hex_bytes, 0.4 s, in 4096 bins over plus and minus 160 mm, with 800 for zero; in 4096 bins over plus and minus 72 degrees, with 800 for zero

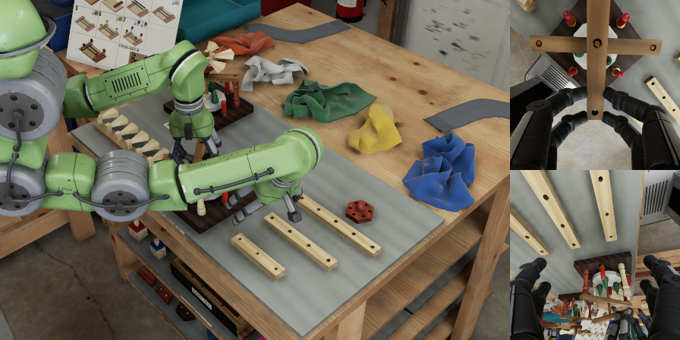R -3 863 927, -24 86 44, -88 0 -47, 125, tips 18 -71 147, 18 71 147, -18 71 147, -18 -71 147. L -150 844 1033, 1 100 1, 100 -1 -6, 15, tips 18 16 145, 18 -15 145, -18 -16 145, -18 16 145. Base. Camera 1885, -2 64 77, 100 2 0

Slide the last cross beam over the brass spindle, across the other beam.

8008008008008008000188008008008008008008008008008008008007F67FE86F800800800FE5800800800800800800800800800800800800800800800
